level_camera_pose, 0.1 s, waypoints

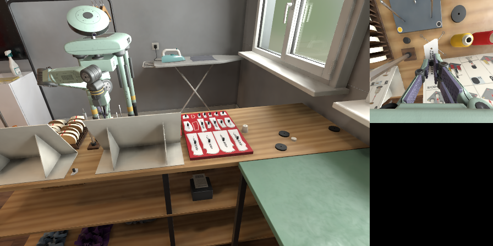R -429 490 953, 1 99 14, 100 -1 -1, 9. Base. Camera 666, -2 49 87, 100 4 0
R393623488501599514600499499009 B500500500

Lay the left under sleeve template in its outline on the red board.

R403625498502599517600499496000
